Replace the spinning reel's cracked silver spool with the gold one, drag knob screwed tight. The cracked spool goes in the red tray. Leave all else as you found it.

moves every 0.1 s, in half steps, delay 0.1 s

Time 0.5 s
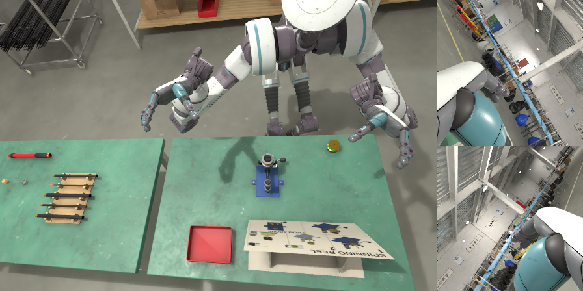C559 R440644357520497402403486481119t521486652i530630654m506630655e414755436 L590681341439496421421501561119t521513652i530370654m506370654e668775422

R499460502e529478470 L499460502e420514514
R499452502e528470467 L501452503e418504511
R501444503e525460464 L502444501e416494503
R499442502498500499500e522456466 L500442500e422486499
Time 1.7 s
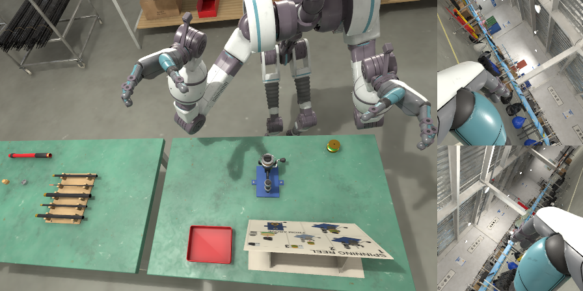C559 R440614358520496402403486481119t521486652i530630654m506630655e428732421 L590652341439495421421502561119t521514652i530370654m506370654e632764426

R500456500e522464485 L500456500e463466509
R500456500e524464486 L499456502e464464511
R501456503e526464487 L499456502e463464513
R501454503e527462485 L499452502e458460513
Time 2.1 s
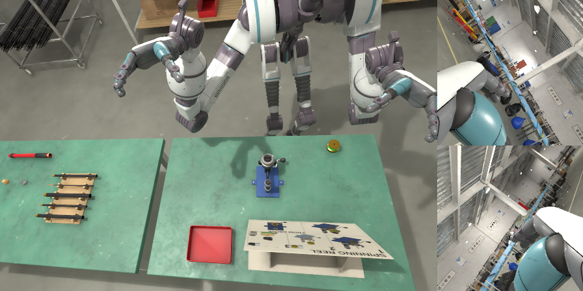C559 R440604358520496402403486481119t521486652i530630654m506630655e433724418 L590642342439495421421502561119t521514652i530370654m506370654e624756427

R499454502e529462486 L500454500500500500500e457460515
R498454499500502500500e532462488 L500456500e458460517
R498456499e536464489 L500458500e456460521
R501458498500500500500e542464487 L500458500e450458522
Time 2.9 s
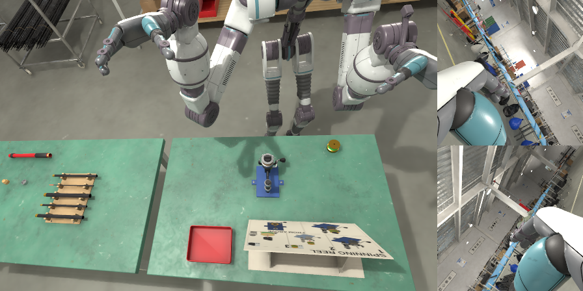C559 R440588358520496402403486481119t521486652i530630654m506630655e450710414 L590626341439495421421501561119t521514652i530370654m506370654e605740438

R501502494e529500489 L501504498e457496515
R500504496e512502491 Le478502502
hold
L500494500
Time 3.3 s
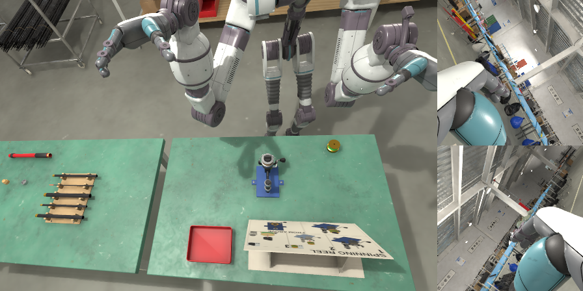C559 R440589357520497402403486481119t521486652i530630654m506630655e454711413 L590627341439495421421501561119t521514652i530370654m506370654e599740440

hold
B499499501
B497496502
B493491505
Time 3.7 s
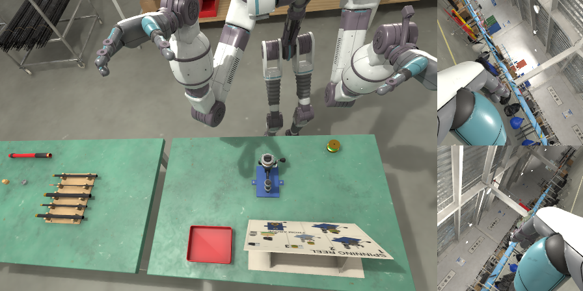C559 R440589357520497402403486480119t521486652i530630654m506630655e454711413 L591627341439495421421501561119t521514652i530370654m506370654e599740440

B488486508
B484481512
B480477514
B477473517
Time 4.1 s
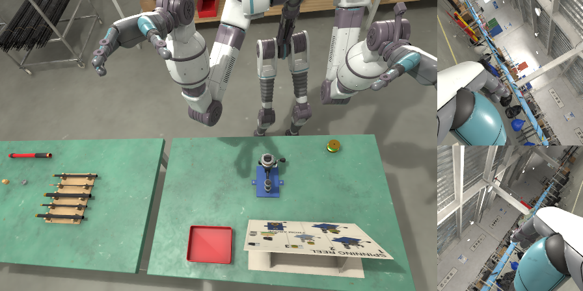C559 R437589359523497403404486478119t521486652i530630654m506630655e449710415 L588627348441495419419501559119t521514652i530370654m506370654e593740447

R497500501 B474469519
B472466521
B470464522
B469462523
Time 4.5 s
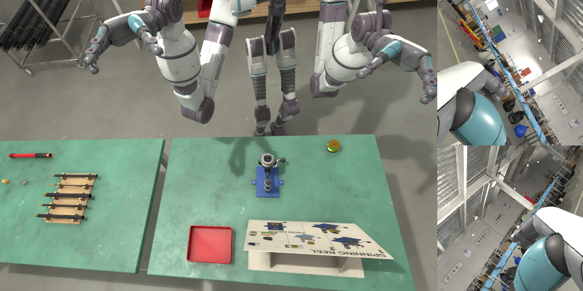C559 R431589362529497404405486472119t521486652i530630654m506630655e440711419 L582627360446495416416501554119t521514652i530370654m506370654e582740459

B468461524
B468461524
B468461524
B469462524
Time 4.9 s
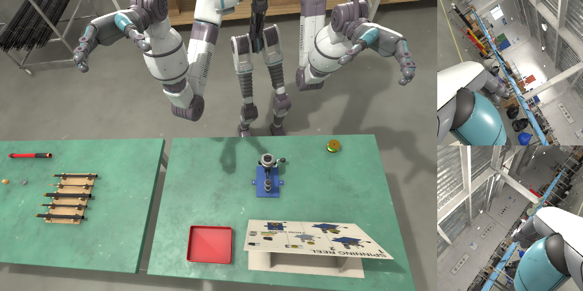C559 R424589365536496407407486465119t521486652i530630654m506630655e428711422 L575627374452495412412501548119t521514652i530370654m506370654e567740473

B470463523
B471466521
B473469519
B476472517
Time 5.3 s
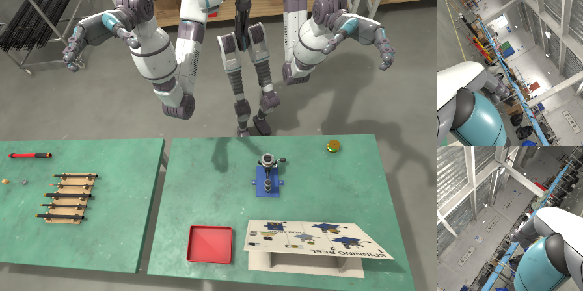C559 R417589368541496409410486459119t521486652i530630654m506630655e418711425 L567627386458495409409501542119t521514652i530370654m506370654e554740484

B480476515
B484480512
B487485509
B491489507
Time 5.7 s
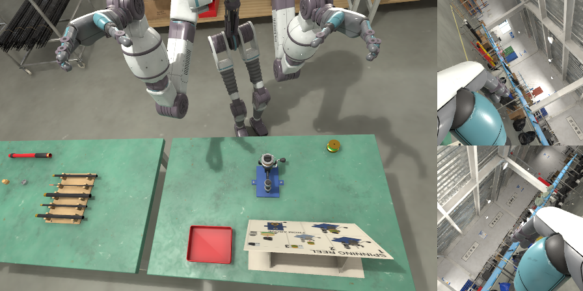C559 R412589369545496411411486456119t521486652i530630654m506630655e412710426 L562627392462495408408501538119t521514652i530370654m506370654e545740490

hold
hold
hold
hold
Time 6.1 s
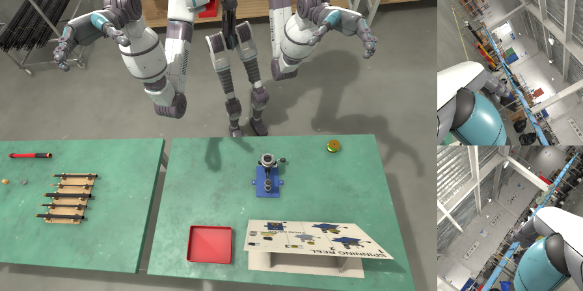C559 R413589369545497411412486455119t521486652i530630654m506630655e411710426 L562627393462495408407501538119t521514652i530370654m506370654e544740491

hold
hold
hold
Ri498500500m500490500
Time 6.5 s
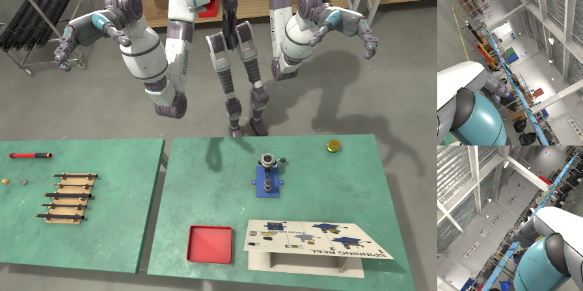C559 R412589369545496411412486456119t521486652i530630654m506630655e411710426 L562627394462495408407501538119t521514652i530370654m506370654e544740491

Ri496500500m500463493
Ri493500499m501436468
R500500500i494500499m502441450
Rm503468451
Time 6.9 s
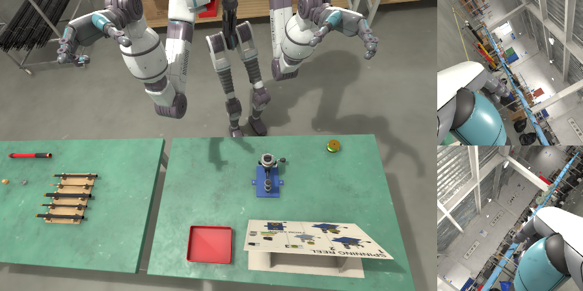C559 R413589369545496411412486456090t521486652i523629653m507564622e411710426 L562627393462495408407501538119t521514652i530370654m506370654e544740491

hold
hold
Rm500499496
hold
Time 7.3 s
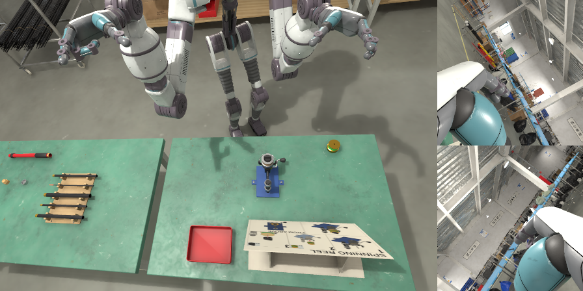C559 R413589369545496411412486456085t521486652i522629653m508555594e411711426 L562627393462495408407501538119t521514652i530370654m506370654e544740491

hold
hold
hold
R500516491503500502500t500503501i500490502 L495512497500504491500t500498501i500502501m500503500e547508518
R502534480506500501500t500506501i500487502 L488526493501508482500t500494501i500506501m500506500e591514538
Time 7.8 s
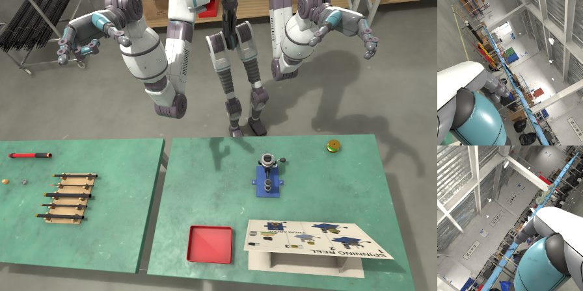C559 R412590368545497411412486455083t521487652i522626653m508554593e411711427 L561627393461496408408503539119t521513652i530371654m506371654e547740492

R507550472510502503500t500509501i500486501 L485540489503512474500t500491501i500509501m500509500e600516550
R509558468511502504500t500510500i500489500 L481546489503518470500t500490501i500509500m500510500e591512554
R507574463514502503500t500510500i500490500 L473556487505522464500t500490500i500509500m500510500e595508559
R507588460517502503500t499510500i499490500 L468562484504522456500t500490500i500510500m500511500e604500559
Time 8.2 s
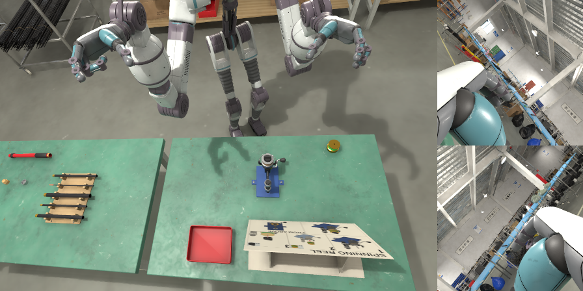C559 R414603362544506411412487455062t522500653i522609654m508554593e412719433 L557637391452508413415521549097t522500654i530384655m506383654e567743503

R511594465518502505500t499510500i499494500 L464564482503524454500t500490500i500510500m500511500
R514600471518502505500t500510500i500494500 L466566483505526455500t500490500i500510500m500511500e593486546
R514602471519502506500t500511500i500495500 L466566483505526455500t500489500i500510500m500510500e588478539
R512602467519502506500t501503500i501495500 L464566482505526455500t500490500i500511500m500510500e595468531
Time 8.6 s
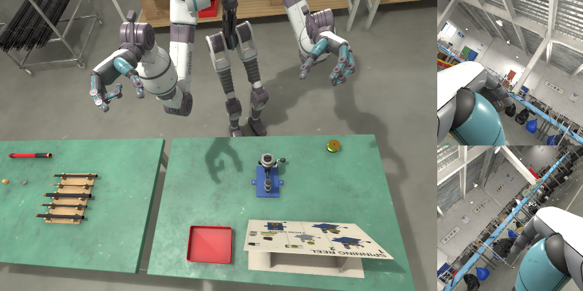C559 R417624355543519412411489455045t521512653i521600654m508554593e414729444 L549652387444529422436544563070t522488653i530397655m506397654e586740513

R512602463519502506500t501515499i502482498m501500497 L462566483503524454500t500491500i500511500m500511500e600456523
R515604462520502505500t500501500i499500500m501500500 L463568481506524453500t500491500i500511500m500511500e597448512
R512600463519502504500t500501500i500502500m500500501 L463566481506526453500t500491500i500510500m500511500
R512598463518502505500i499509501e503526539 L462564483505526455500t500491500i500506500m500505500
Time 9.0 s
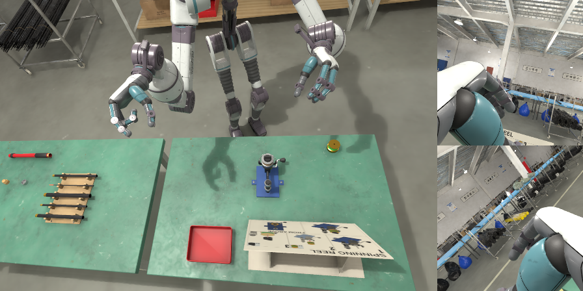C559 R419645348541532415411492455036t522518653i522595654m509554592e415736453 L541666384446551433465558573044t522476654i530411655m506411655e605730515

R511602460519502506500t500499500e499522534 L462568483505526455500t500491500i500506500m500505500
R511600460519504506500e502518529 L460566482505526455500t500497499i500505499
R511598460519504506500e507516525 L460566482506524453500t501486496i500512497m500508498
R511602460520502505500e508514523 L458568481506524453500t500499500i501500500m500501500
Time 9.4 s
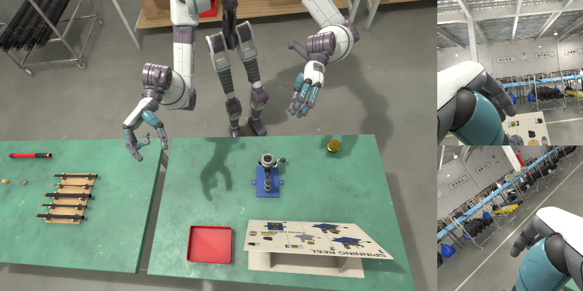C559 R422667340537546419411494456039t522517653i521599655m508554593e416741460 L533682380456570444498561579027t522466652i530420654m506417654e617718511

R509600459519502504500e508512518 L457566482506526453500t500495499i500502499m500501499
R511602460518502505500e507510516 L457566482506526453500t499505502i500495502m500498501
R510602462519502506500e507510511 L460566482506524453500i500497501
R510596462518502505500e508504507 L460560482505524455500i500497501
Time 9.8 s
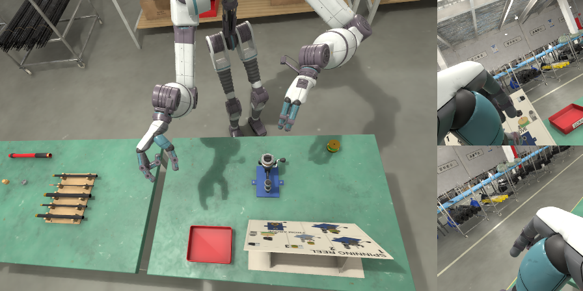C559 R424689332534558426410496456039t522517653i521599655m508554593e417743463 L526697377474585454531553579028t521466653i530418655m506417654e621707501

R507592463518502505500e510502503 L466552483505524455500t500501500
R511588465516502504500e509502500 L471550481508524458500
R509580468514502503500e508502498 L472554472515518469500
R507572472514502503500e509500496 L473560462523510483500
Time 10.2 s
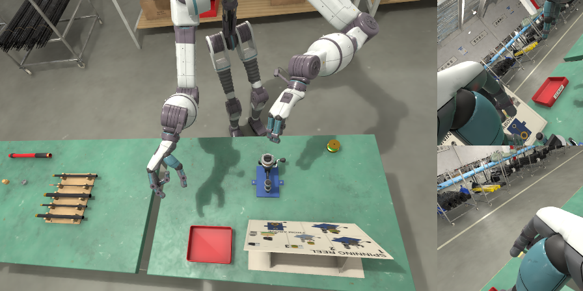C559 R426708324531567433410498457039t522517653i521599655m508554593e419743464 L520708372493592462556535575030t521467653i530417655m506417655e619697488

R508562474511502504500e508498493 L478560458529506494500
R507556476510502503500 L483554458531502499500
R505548482510502503500 L490544462528500500500
R504540484508500502500 L493532468523500499500
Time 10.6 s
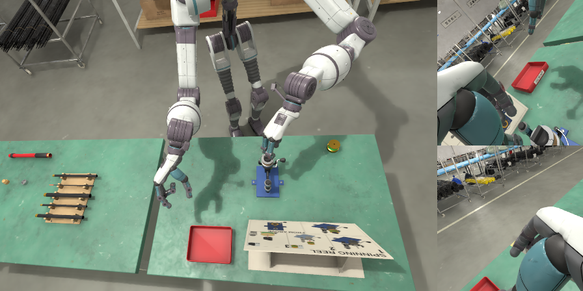C559 R428721320528573438409500458039t522517653i521599655m508554593e421743462 L517720364495598482559517579030t521467653i530417655m506417655e611694476

R502530488506500501500 L496522475518500501500
R502526492 L498518480513500501500
R502514497502500501500 L500510488507500499500
hold
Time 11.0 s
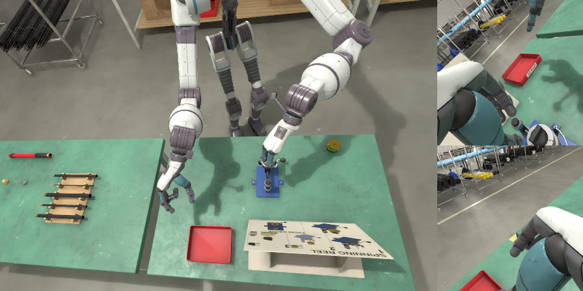C559 R429726318528575440409500458039t522517653i521599655m508554593e422743462 L516724361495600493559509580030t521467653i530417655m506417655e606692471

L499500502500500500500
hold
L498500503
L487506511
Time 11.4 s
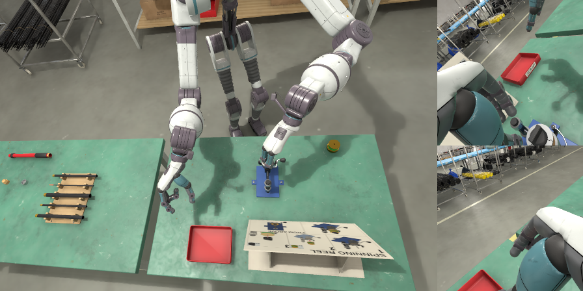C559 R429726318528575440409500458039t522517653i521599655m508554593e422743462 L516724361495600493559509580030t521467653i530417655m506417655e606692471

L475514520
L468520528
L471522527
L481528517
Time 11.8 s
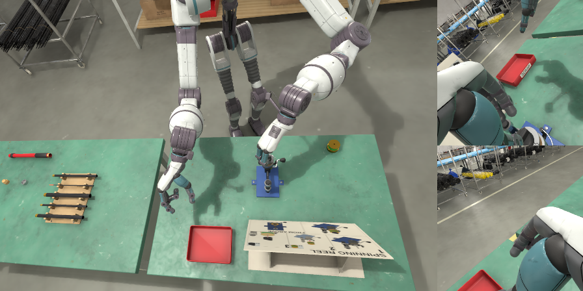C559 R429726318528575440409500458039t522517653i521599655m508554593e422743462 L510728366495600493559509580030t521467653i530417655m506417655e605695473

L488530505
L482520492
L467506481
R498500499 L469500469
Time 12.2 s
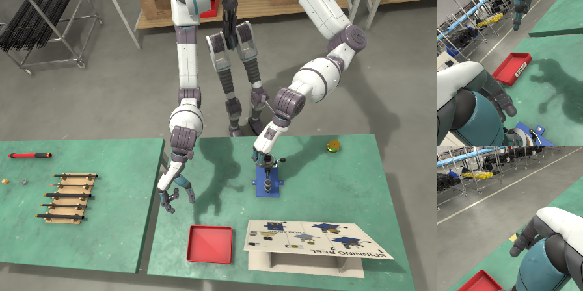C559 R429726318528575440409500458039t522517653i521599655m508554593e422743462 L506732365495600493559509580030t521468653i530417655m506417655e601698471

L482500462
L495500472t500498500
hold
L503500499t499498500
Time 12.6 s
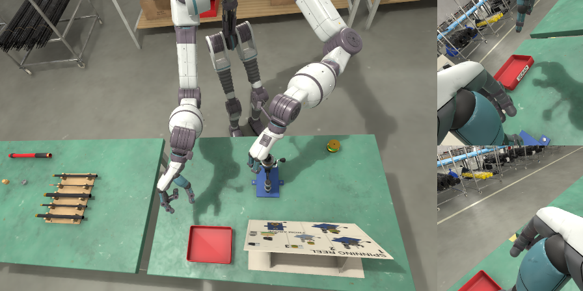C559 R428726318528575440409500458039t522517653i521599655m508554593e422743462 L504732359495600493559509580030t522468653i530417655m506417655e597697468

hold
hold
hold
L501500498
hold
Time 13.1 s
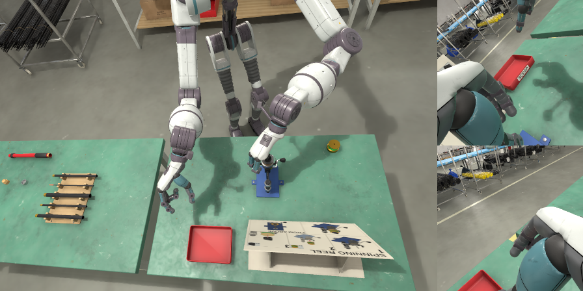C559 R428726318528575440409500458039t522517653i521599655m508554593e422743462 L504732359495600493559509580030t522467654i530417655m506417655e597697468

L501500498t498499499
hold
hold
Lt498500500
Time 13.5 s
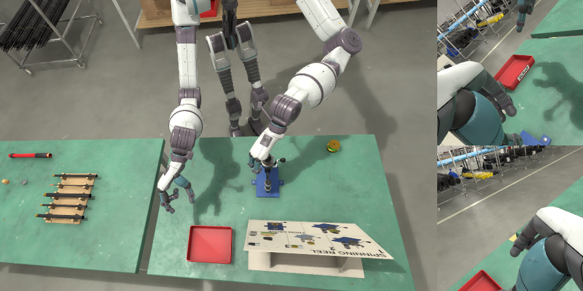C559 R428726318528575440409500458039t522517653i521599655m508554593e422743462 L504732359495600493559509580029t521466653i530417655m506417655e597697468

hold
L508500493
L523500481t499501500e506488497
L537500480e515486502
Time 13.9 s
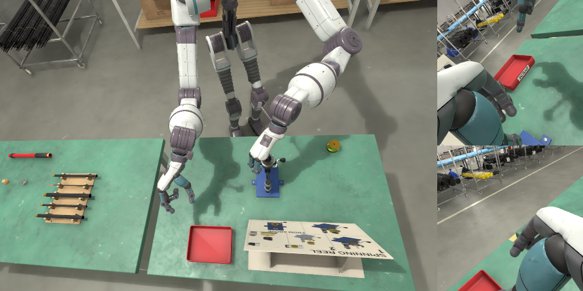C559 R428726318528575440409500458039t522517653i521599655m508554593e422743462 L505732358495600493559509580029t521467653i530417655m506417655e598696468

L547500495e525492512
L541502517e533502523
L526500535e534506529
L505500544t500503501
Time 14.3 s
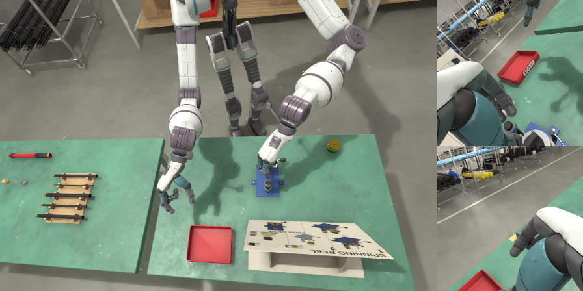C559 R429726318528575441409500458039t522517653i521599655m508554593e422743462 L513732359495600493559509580028t520466653i530417655m506417655e604695471

L481498542
L464502528
L455500506t502501501
L459500483t503500500
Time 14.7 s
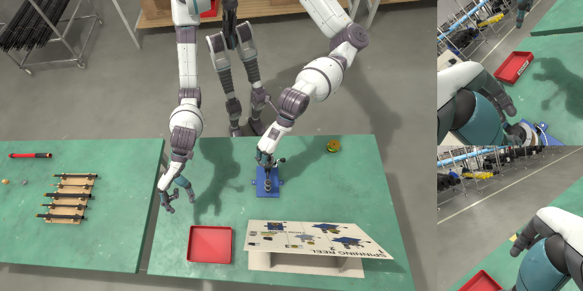C559 R429726318528575440409500458039t522517653i521599655m508554593e422743462 L509732366495600493559509580032t519469654i530417655m506417655e603697472

L471498465
L493498457t502497499
L515500458t501496499
L533500470
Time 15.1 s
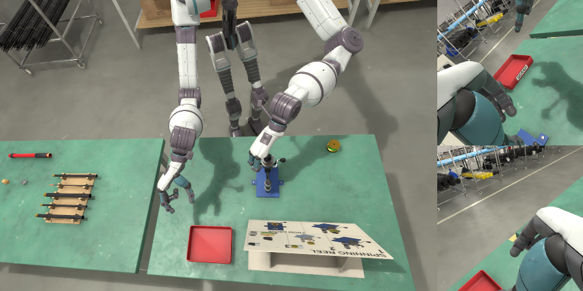C559 R428726318528575440409500458039t522517653i521599655m508554593e422743462 L504732359495600493559509580032t523469654i530417655m506417655e598696467

L544500491t498498500
L543500513
L532502532t497501500e539502529
L510502543t498503500e532504525
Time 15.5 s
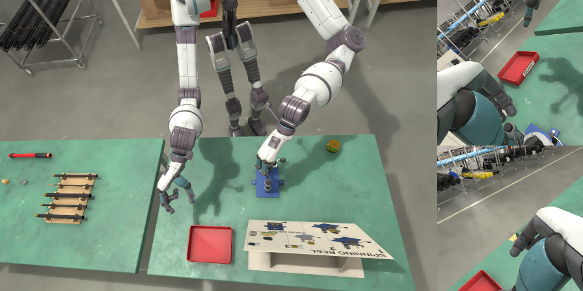C559 R429726318528575440409500458039t522517653i521599655m508554593e422743462 L512732358495600493559509580026t522464653i530417655m506417655e603695471

L490500542
L468500532t500504501
L456498512
L455500490
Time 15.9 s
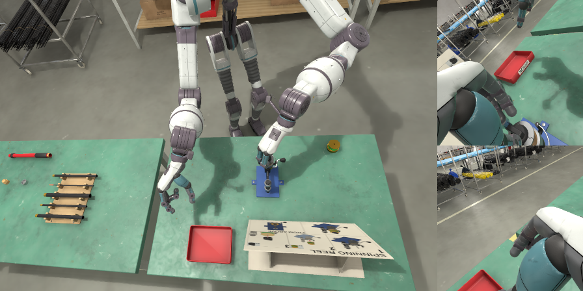C559 R429726318528575440409500458039t522517653i521599655m508554593e422743462 L510732366495600493559509580031t519468653i530417655m506417655e604697473

L467500470t502500500
L485500457t502498500
L509498457
L528500467t500496499
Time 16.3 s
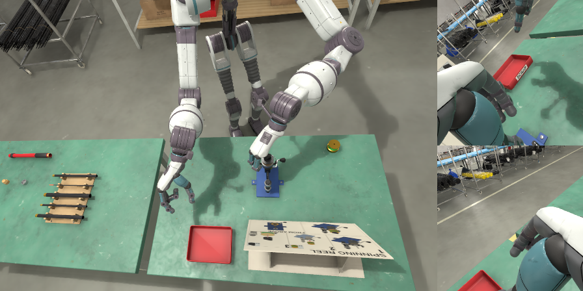C559 R428726318528575440409500458039t522517653i521599655m508554593e422743462 L504732359495600493559509580033t522470654i530417655m506417655e598696467

L544500484
L545500505
L537500528t498501500
L516500541e534504529
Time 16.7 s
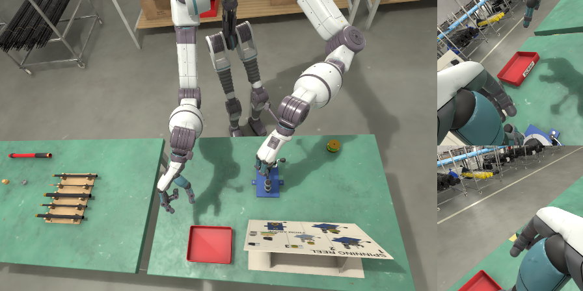C559 R428726318528575440409500458039t522517653i521599655m508554593e422743462 L512731358495600493559509580027t522465653i530417655m506417655e602696471

L495500545t499503501
L473500535
L460502518t501503501
L455500495
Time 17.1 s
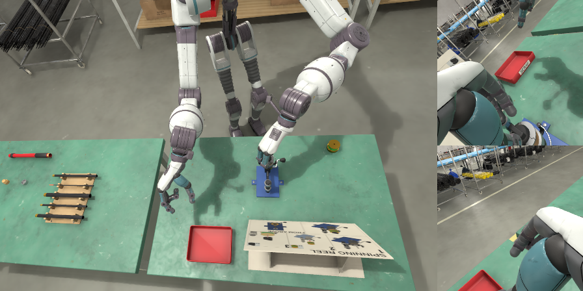C559 R429726318528575440409500458039t522517653i521599655m508554593e422743462 L510732366495600493559509580030t520468653i530417655m506417655e604697473

L461500475
L481500461t502499500
L502498455t501498499
L524498463t500497499
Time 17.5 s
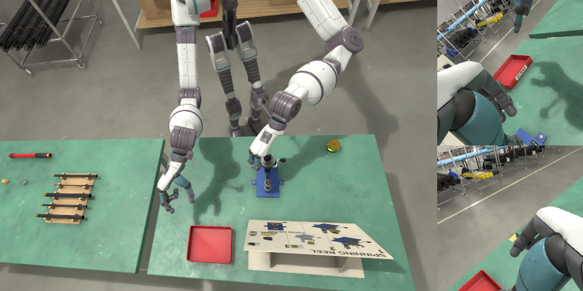C559 R428726318528575440409500458039t522517653i521599655m508554593e422743462 L504732360495600493559509580033t522470654i530417655m506417655e598696468

L540500479t499497499
L546502501t498499500
L542500524e538498526
L524500539t498502500e537502528
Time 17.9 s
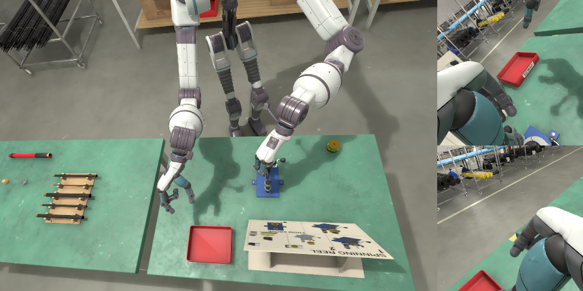C559 R428726318528575440409500458039t522517653i521599655m508554593e422743462 L511731357495600493559509580027t522464653i530417655m506417655e602695470

L503500543e526506524
L478502538t500503501
L461500524t500503501
L472502512t501502501
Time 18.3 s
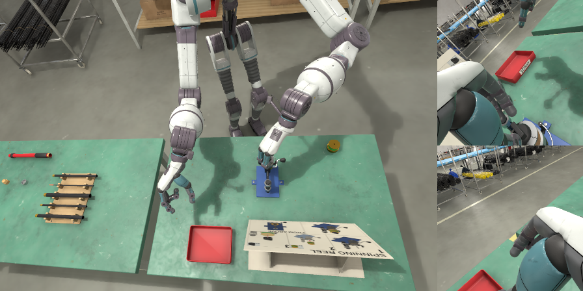C559 R429726318528575440409500458039t522517653i521599655m508554593e422743462 L511731365495600492559509580030t520467653i530417655m506417655e604697473

L511506509t502501500
L534506505t502500500
L525502505t501499500
hold
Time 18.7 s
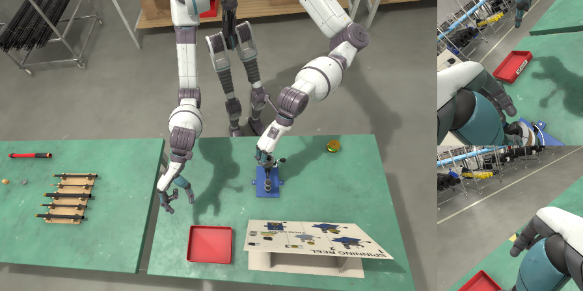C559 R428726318528575440409500458039t522517653i521599655m508554593e422743462 L512732367495600493559509580031t521469654i530417655m506417655e607697475

L498500499
hold
hold
Lt500497500i500502500m500502500
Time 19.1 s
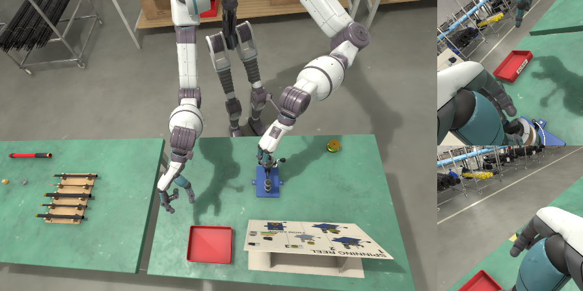C559 R428726318528575440409500458039t522517653i521599655m508554593e422743462 L512732367495600493559509580030t521468654i530417655m506417655e606697475

Lt500494500i500506500m500505500
Lt500494500m500505500
Lt500495500i500506500m500505500
Lt500495500i500506500m500505500
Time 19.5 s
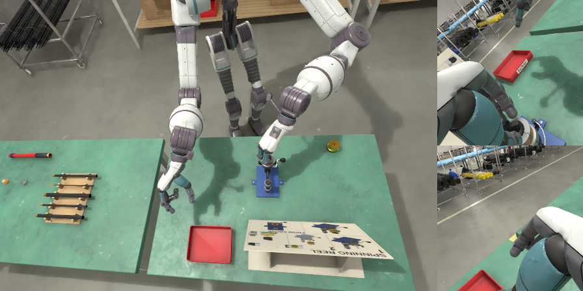C559 R429726318528575440409500458039t522517653i521599655m508554593e422743462 L513732367495600493559509580019t522462654i530423655m506422655e607697475

Lt500495500i500506500m500505500
Lt500495500i500506500m500502500
Lt500495500i500506500m500500499
Lt500495499i500501499
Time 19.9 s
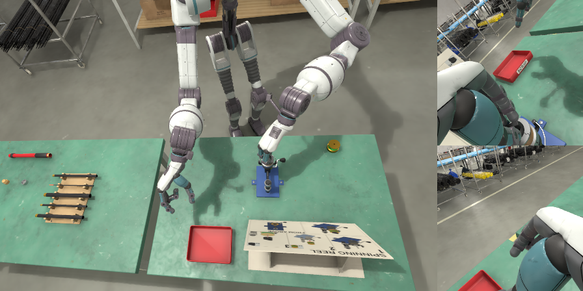C559 R428726318528575440409500458039t522517653i521599655m508554593e422743462 L512732367495600493559509580009t522456654i530429655m506425655e606697475

Lt500497500
Lt500494498i500508498m500503500
Lt501488496i499513497m500506499
L500500500500496500500t501483494i499516495m500508498
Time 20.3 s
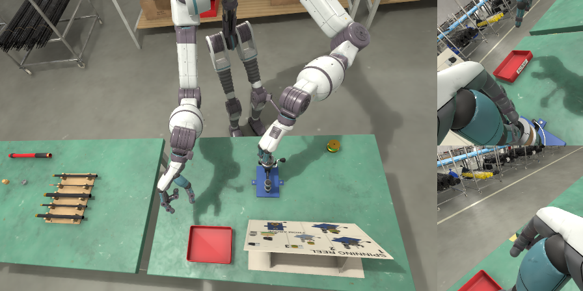C559 R428726318528575440409500458039t522517653i521599655m508554593e422743462 L513732367495600493559509580006t522453653i530429656m506425655e606697475

L500502500500474500500m500507497
L500502500500448500500
L498502499500434500500t502483494
L498502499501432498500
